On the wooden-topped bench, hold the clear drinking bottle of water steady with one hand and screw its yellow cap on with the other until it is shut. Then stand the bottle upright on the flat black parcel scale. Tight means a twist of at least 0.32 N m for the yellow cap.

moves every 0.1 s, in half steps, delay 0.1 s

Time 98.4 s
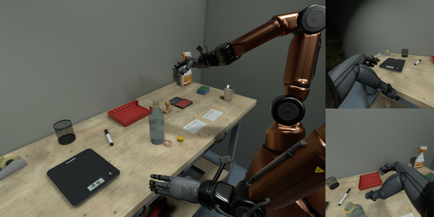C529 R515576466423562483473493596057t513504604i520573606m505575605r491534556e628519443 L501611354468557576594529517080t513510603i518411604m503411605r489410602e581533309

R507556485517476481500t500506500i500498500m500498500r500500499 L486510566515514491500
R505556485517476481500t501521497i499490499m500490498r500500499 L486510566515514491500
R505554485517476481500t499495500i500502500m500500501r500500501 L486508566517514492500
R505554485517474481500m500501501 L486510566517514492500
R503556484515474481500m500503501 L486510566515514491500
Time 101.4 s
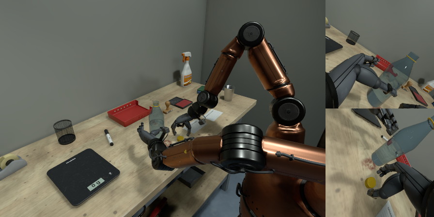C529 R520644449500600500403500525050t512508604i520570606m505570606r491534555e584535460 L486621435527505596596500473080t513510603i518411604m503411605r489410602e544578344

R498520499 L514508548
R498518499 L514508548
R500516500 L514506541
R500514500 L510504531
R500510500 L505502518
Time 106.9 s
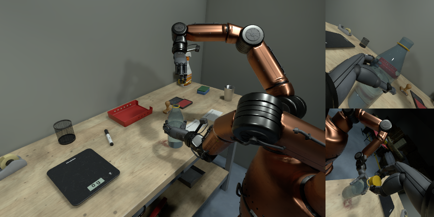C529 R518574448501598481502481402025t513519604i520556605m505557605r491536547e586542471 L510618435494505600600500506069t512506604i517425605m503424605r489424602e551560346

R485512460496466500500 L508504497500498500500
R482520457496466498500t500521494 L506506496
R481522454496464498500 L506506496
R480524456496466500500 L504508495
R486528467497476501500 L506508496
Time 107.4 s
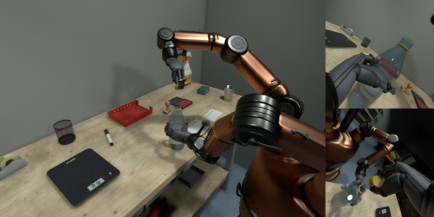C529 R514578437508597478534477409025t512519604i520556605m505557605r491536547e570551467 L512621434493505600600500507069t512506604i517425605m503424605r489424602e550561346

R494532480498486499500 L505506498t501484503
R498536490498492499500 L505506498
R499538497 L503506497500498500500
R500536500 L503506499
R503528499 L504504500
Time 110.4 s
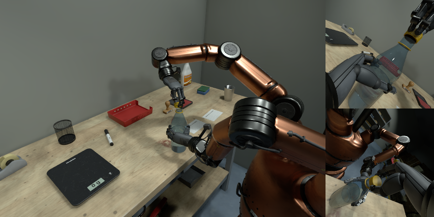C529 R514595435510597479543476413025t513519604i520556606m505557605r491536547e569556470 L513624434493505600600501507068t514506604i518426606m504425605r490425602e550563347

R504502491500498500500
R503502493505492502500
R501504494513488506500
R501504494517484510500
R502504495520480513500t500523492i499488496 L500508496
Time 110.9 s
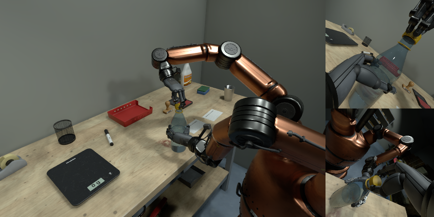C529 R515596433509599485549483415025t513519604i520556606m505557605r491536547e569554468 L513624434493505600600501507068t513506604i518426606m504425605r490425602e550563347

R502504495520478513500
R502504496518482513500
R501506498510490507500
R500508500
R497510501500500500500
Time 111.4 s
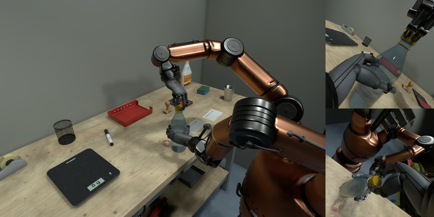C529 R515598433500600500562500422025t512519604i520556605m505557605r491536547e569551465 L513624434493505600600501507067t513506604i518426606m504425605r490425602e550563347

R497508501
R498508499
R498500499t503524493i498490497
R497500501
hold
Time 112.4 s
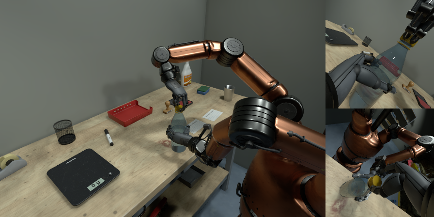C529 R515598433500600500559500419025t512519604i520555605m505556605r491536547e572549466 L513624434493505600600500507067t513506604i518426606m504425605r490425602e550563347

R499504502499598502500t503520495m500489496
R497504501500600500500t503517496i498493498m500491496
R496502498500602500500
R498502499500604500500
R497504501500602500500m499492497
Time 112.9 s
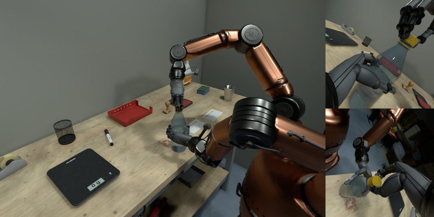C529 R515598433500600501472501404026t513518604i519556605m506556605r491536547e594533464 L513624434493505600600500507068t513506604i518426606m504425606r490425602e550563347

R497502501499598502500
R497502501499586502500
R498502499499574502500
R497502501500564500500
R497502501500558500500
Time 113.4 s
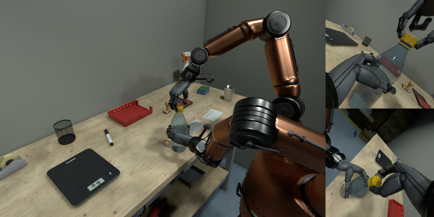C529 R515598433500600501408500460026t513518604i519556605m505556604r491536547e606523453 L513624434493505600600500507068t513506604i518426606m504425606r490425602e550563347

R498502499500556500500 L497510497
R498502499500554500500
R498502499500552500500 L497508497
R497502501500556500500 L497508497
R497502501500560500500
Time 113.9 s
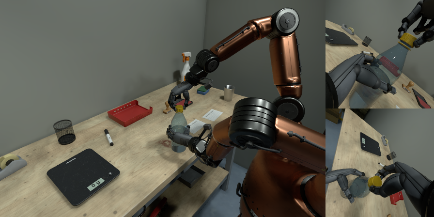C529 R514598433501600501400500510026t513518604i519556605m505556604r491536547e607522450 L513624434493505600600500507068t513506604i518426606m504425606r490425602e550563347

R497502501500564500500 Lt496484502i500510500
R497502501500576500500
R497502501499592502500
R497502501499600502500t501518495
R499502502500602500500
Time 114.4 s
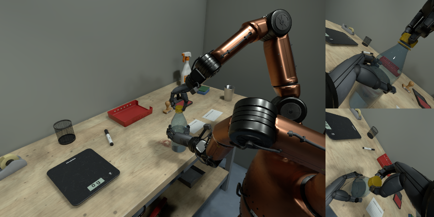C529 R514599433500600500427500569026t513518604i519556605m505556604r491536547e595525450 L513624434493505600600500507067t513505605i519426606m504425606r490425602e550563347

R499502502501604498500
R500502500501604498500
R503502499501602498500
R503502499498602499500
R503502499498602499500
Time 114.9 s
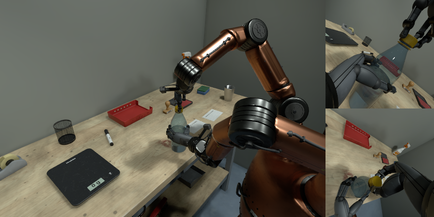C529 R515599434500600500514500599026t512518604i519556605m505556605r491536547e574533443 L513624434493505600600500507067t514505605i519426606m504425606r490425602e550563347

R500502500501598498500e453524459
R501502498501566498500
R500502496500526500500t505517496
hold
hold
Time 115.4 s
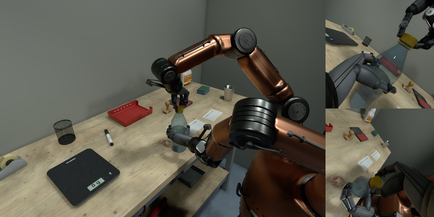C529 R515599433500600501566499575026t509518604i519556605m505558605r491536547e568537438 L513624433493505600600500507067t513506604i519426606m504426606r491426602e549563346

R500502500498512499500t507517496m500489496e499498488
R501502498500526500500t508527491i499488497m499485494r500500501
R502502496499532502500t510539483i498482494m499479491e493502481
R502502496499532502500t510539482m498479490
R502502496500530500500t511540481i497482493m497478489e493502481
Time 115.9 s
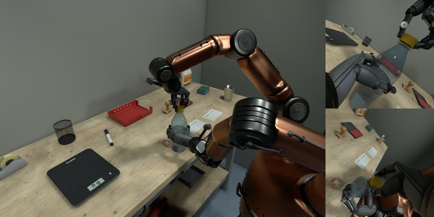C529 R515599433500600501581500559024t508519604i520554605m507557605r491536548e566537435 L513624433493505600600500507067t513506604i519427606m504426606r491426602e549563346

R502502496498528499500t513540481m497477489r500500499
R502502496498518499500
Re501500494
R500502500t515541480
Lt497484503i498510500
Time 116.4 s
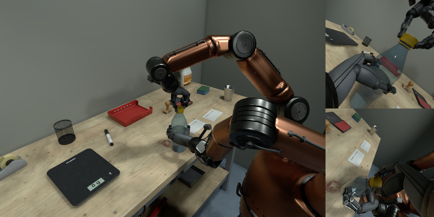C529 R516599433500600501588499548023t507519604i521553605m510557605r491536547e566537432 L513624433493505600600501507067t513506604i519427606m504426606r491426602e549563346

R498502499500504500500
R501502498500514500500t516541479m494477488
R502502496499526502500e496502489 Lt497483503i499509500m500503500r500503500
R502502496497532501500e497502483
R502502496498532499500t517541479i496482493m498477489
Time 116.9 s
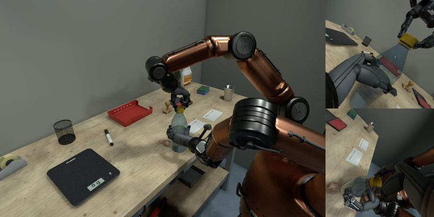C529 R516599433500600501593500537023t508520604i521554605m506557605r491536547e565538430 L514624433494505600600501506070t513509604i519427606m504426606r491426602e549563346

R502502496500532500500e495502482
R502502496500530500500e496500470 Lt497483503
R502502496498520499500 Lm500503499
Rt516541478i496481492m500479489 L495506502
Lt499484503
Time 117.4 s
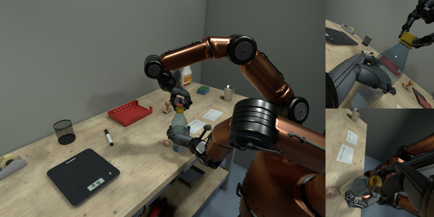C529 R516599432500600501599500516023t510519604i521554605m503555605r491536547e564539426 L514624433494506600600500506068t512508604i518427606m504427606r491426602e549564346

Rm501481490
R501502498500504500500t514540479i494478491m504485493e501498494
R501502498500514500500e499500482 L496506500
R500502500498524499500e496504474
R500500504500528500500t507537481m502494497e493506471 Lt500484503r499503500
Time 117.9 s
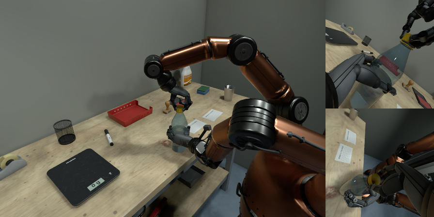C529 R516599432500600500600500510013t521525603i513558605m503543599r491536547e563539422 L514625434494506600600500506068t513508604i518428606m504426606r491426602e549564347

R502500505500528500500t495531483i504476491m500495499e495506472 L493508492
R502500501500518500500t493513494i502492498m500495500 Li499505500m499503500
Rt493509497m500494499
Rt486478511i502513507m502512508r500499502 L494506495
Rt485483509i501507506m501508508r500498509 Lt501479503i499507499m500506499
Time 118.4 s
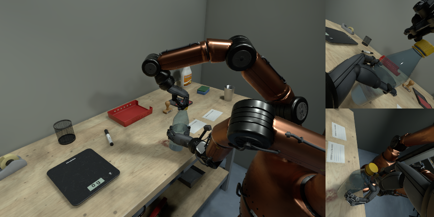C529 R516599432500600501600500494000t528545597i519536600m504534598r491536547e562540418 L514625434493506600600501507068t513509604i518429606m504426606r490425602e549564347

Rt485485507i501506505m501505506 L496506494i499508499
Rt487492504m500501501 L498506495t499480503i499509499
R500500500t488496502i501507502m500500499r500500499 L500506496
Rt488495502 Lt498481503
Ri501508502 Lt497481503
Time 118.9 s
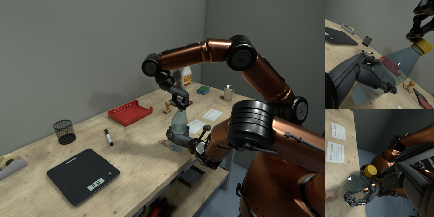C529 R516599432500600501600500494000t525539601i518538603m505543605r492534554e562540418 L513626434493505600600501507067t515507604i518428606m504426605r490424602e549565347

Rt489493502i501508503r500500498 L499506497
Ri500508503r500501498
Rt491492502
R500494500t491488503i500512504m500504501
R501488498t491477504i500518505m500515502r500499502
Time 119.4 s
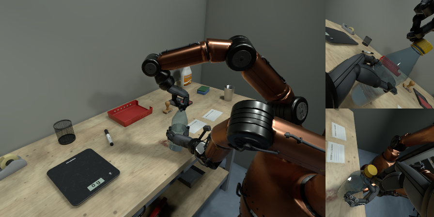C529 R516599432500600501600500494000t524539600i517539603m505543604r492535551e562540419 L513626434493505600600501507067t515508604i518428606m504426605r490424602e549565347

R502478496500494500500t492470503i501525503m500520501r500499504
R500468496500484500500t496477500i501522500m500523500 L503506499t495483503m500506500r500504500
R499468497500478500500i501516498m500515499 Lt498493502i500504500m500503500r500502500
R500472500500476500500t498495500r500500501 Lt500501500i500499500m500499500r500499500
R500480500500480500500i501503499 L500506500t500502499i500498500m500498500r500497500
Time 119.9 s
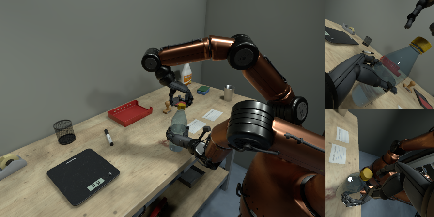C529 R516592431500600501600500507051t514507603i518571606m505569605r492534555e564538418 L513626433493505600600501507069t515508604i518427606m504425606r490424602e549565347

R502488501500486500500t499500501i501500500 L497504501t500503499i500496500m500496500r500496500
R500496500498492499500 L496500500t499502499i500485498m500485499r500489500
R500498500t500501500 L496498500501500498500t498501499i500484497m499485499r500491500
Rt500501500 L494494499t498501500i499487497m499491500r500492500
Rt499501500i501499499 L494492499i499496499m500498500
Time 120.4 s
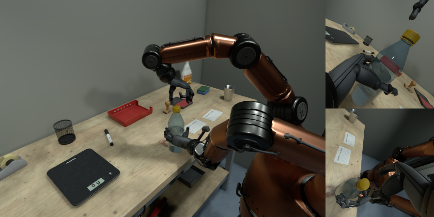C529 R515590431500600500599500516052t513507604i519572606m505571605r492534555e564538417 L512626433493506600600499507080t514510603i518410604m504410605r490413603e549565346

L496490498t499500500i500501501m500501500
L498492499i500503501
L498494499i500503501
hold
hold
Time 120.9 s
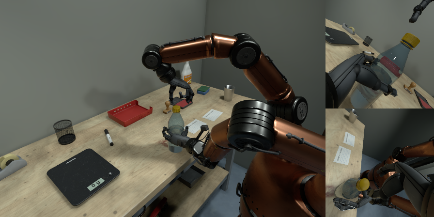C529 R516590431500600500599500516051t512507604i520571605m505571605r492534555e564538417 L511625433493505600600499507080t513510603i517414605m503410605r490410603e549564346

hold
hold
hold
hold
hold
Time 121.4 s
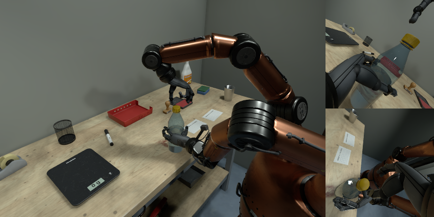C529 R516590431500600500599500516051t512507604i520571605m505571605r492534555e564538417 L511625433493506600600499507080t513510603i517414605m503410605r490410603e549564346

hold
hold
hold
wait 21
L504496502
L504494502t500491501i500505500m500505500r500505500
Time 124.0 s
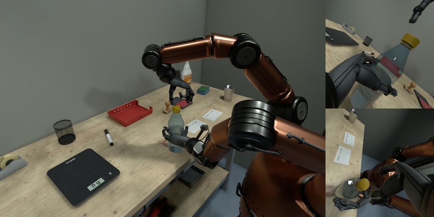C529 R515590431500600500599500516051t512507604i520571605m505571605r492534555e564538417 L511624433493506600600499507080t513510603i517413605m503410605r490410603e549564346

Lt500490501
L502498501t500491501i500501500m500505500
Lt499498500i500495498m500505500r500503499
Lm500505500r500503499
Lm500505500r500504500
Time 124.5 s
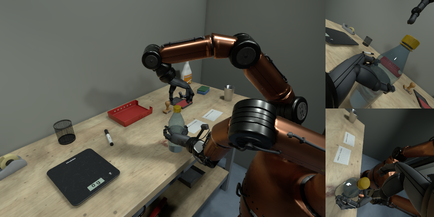C529 R515590431500600500599500516051t512507604i520571605m505571605r492534555e564538417 L511624433493505600600499507073t513502604i517415606m504418605r490417602e549563346

Lm500505500r500505500
Lm500505500r500506500
Lm500505500
Lt500492501i501500500m500501500r500501500
Lt501483501i500505501m500502500r500501500
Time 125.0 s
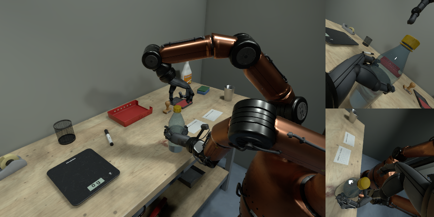C529 R515590431500600500599500516051t512507604i520571605m505571605r492534555e564538417 L511624433493505600600499507070t513502604i517416606m504423605r490422602e549563346

Lt501475500i500509502m500505500r500503500
Lt501475499i500510502m500507500r500504500
hold
Lr500504501
hold
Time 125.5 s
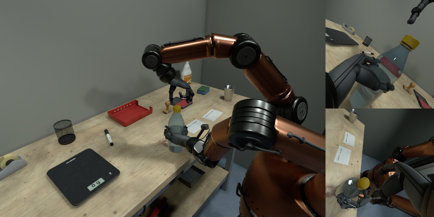C529 R515590431500600500599500516051t512507604i520571605m505571605r492534555e564538417 L511624433493505600600499507067t513500604i518418606m504423605r490422602e549563346

Lt500476499
hold
hold
L502498501
hold
L502498501501500503500
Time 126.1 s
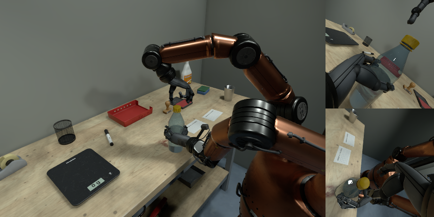C529 R515590431500600500599500516051t512507604i520571605m505571605r492534555e564538417 L511624433493506600600499507067t513500604i518418606m504423605r490422602e549563346

hold
L500498500500500500500
hold
R505498504500496500500
R511492514500488500500
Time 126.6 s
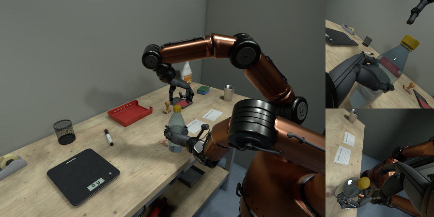C529 R516590431500600500599500516051t512507604i520571605m505571605r492534555e565538417 L511624433493505600600500507067t512500604i518418606m503423605r490422602e549563346

R519486526500478500500
R527482538502470501500
R530478544502466501500 L500488500
R532476547500462500500 L495470498i499508501r500503500
R529478542502462501500 L482452492500496500500
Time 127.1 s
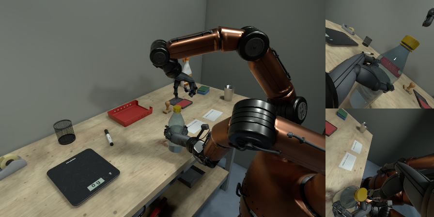C529 R522586441500600500592500540051t512507604i520571605m505571605r492534555e575530422 L511622433493505600600500507067t511500604i517418606m503423605r490422602e550562345

R526480536505464504500 L464444484500492500500
R523484528506464505500 L442454472500488500500t504475499i500507501
R518486523510464507500 L422472465500482500500
R515488520511466509500 L411490460500478500500
R516488518510466511500 L409496459500476500500e493512501
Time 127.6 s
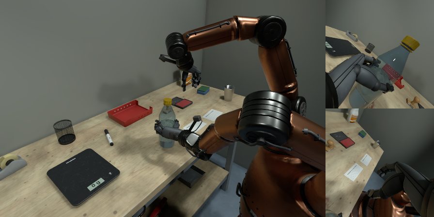C529 R527581449494600505572501569051t512508604i520571605m505571605r492534555e589522428 L496612426482505598598499518067t511500604i517418606m503423605r489422602e552557340

R516488518510466511500 L409496459500476500500e493514506
R516486518511466509500 L412496461500476500500e491518505
R516488518511466509500 L409498459499476502500e489522506
R514488517510466511500 L409498459499476502500e489524510
R516488518508466510500 L411496460500476500500
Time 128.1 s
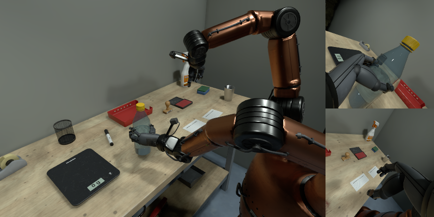C529 R531578455482598511546499589051t512508604i520571605m505571605r492534555e604519441 L469612415460505592592500540067t511500604i516418606m503423605r489422602e549563342

R516488518509468509500 L412498463500476500500
R513490515509472509500 L408496461500476500500
R509494509506480505500 L409498459500476500500
R506496505503488503500 L409496459500476500500
L410498462500476500500
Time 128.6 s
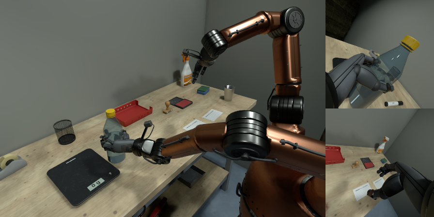C529 R534576459472595512522494597051t512508604i520571605m505571605r492534555e614522452 L441612402439505579579499561067t511500604i516418606m503423605r489422602e545575347

L423500467500480500500
L439506475500484500500t504475499
L460512482499490502500
L476518489
L488516492500498500500
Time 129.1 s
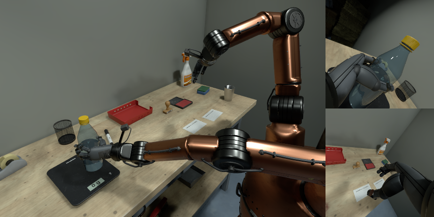C529 R534576459471595512521494598051t512508604i520571605m505571605r492534555e614522452 L426615396431505572572500570067t512500604i516418606m503423605r489422602e544593354

hold
hold
hold
hold
hold
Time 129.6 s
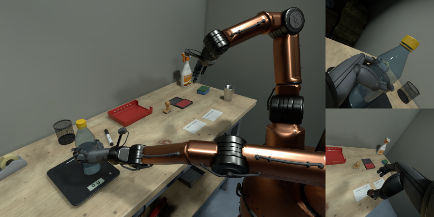C529 R534576459471595512522495597051t512508604i520571605m505571605r492534555e614522452 L425617395430505571571500570067t512500604i516418606m503423605r489422602e544595354

R504498502
hold
hold
hold
L500498500
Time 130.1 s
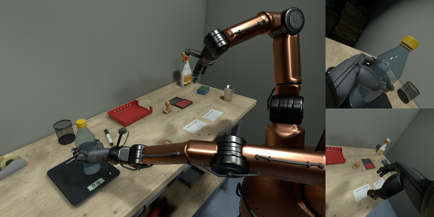C529 R534576459471595512522495597051t512508604i520571605m505571605r492534555e614522453 L425617395430505571571500570067t512500604i516418606m503423605r489422602e544595354

L500502500
L502506501
L501508498
L501508498
L503508499
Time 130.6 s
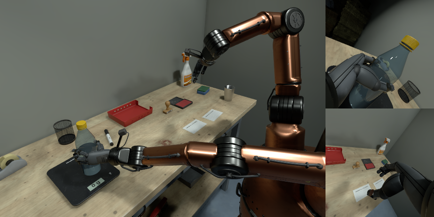C529 R534576459471595512522495597051t512508604i520571605m505571605r492534555e614522453 L425619395430505571571500570067t512500604i516418606m503423605r489422602e544597355

L502506501
L502496501
hold
hold
hold
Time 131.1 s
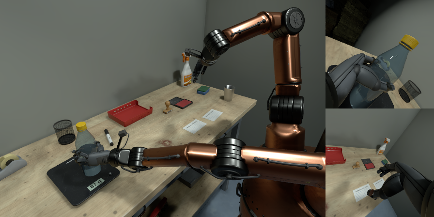C529 R534576459471595512522495597051t512508604i520571605m505571605r492534555e614522453 L425619395430505571571500570067t513500604i516418606m503423605r490422602e544597355

hold
hold
L500498500t501478499i500506501
Lt500490501i500503501m500503500r500501500
Lt500501500i500499500m500499500r500499500
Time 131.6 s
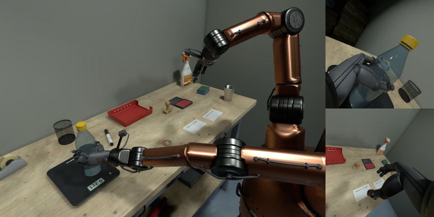C529 R534576459471595512522495597051t512508604i520571605m505571605r492534555e614522453 L425619395430505571571500570067t513500604i516417606m503423605r489422602e544597355

Lt500502500i500498500m500497500r500497500
Lt501504500m500495500r500495500
Lt501510498i501497499m500488500r500491500
Lt500508499i501496499m500490500
Li501496499m500494500r500493500
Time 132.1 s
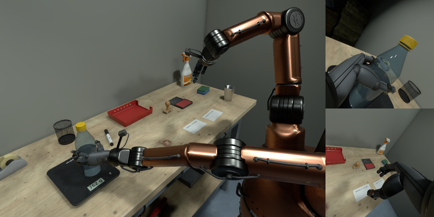C529 R534576459471595512522495597051t512508604i520571605m505571605r492534555e614522453 L425619395430505571571500570080t513508603i517414605m503413606r489415602e544597355

hold
hold
hold
hold
hold
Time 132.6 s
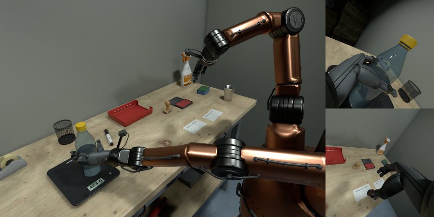C529 R534576459471595512522495597051t512508604i520571605m505571605r492534555e614522453 L425619395430505571571500570080t513511603i518411604m503410606r489409602e544597355

L510498492
L523494478
L536488464
L546486455
L550480452
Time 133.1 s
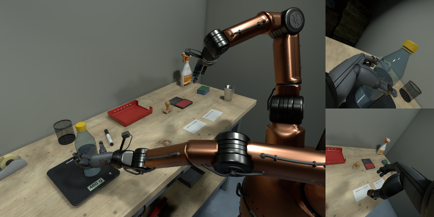C529 R534576459471595512522495597051t512508604i520571605m505571605r492534555e614522453 L431618389430505571571500570080t513511603i518411604m503410606r489409602e543582345

L552470449
L552462449
L548456447
L539460458
L527470470
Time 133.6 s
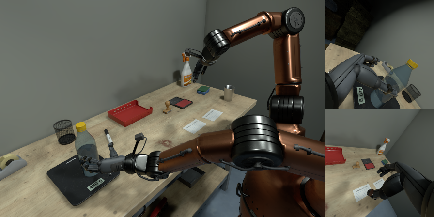C529 R534576459471595512522495597051t512508604i520571605m505571605r492534555e614522453 L444608376430505571571500570080t513511603i518411604m503410606r489409602e549563331

L514484484
hold
hold
hold
hold
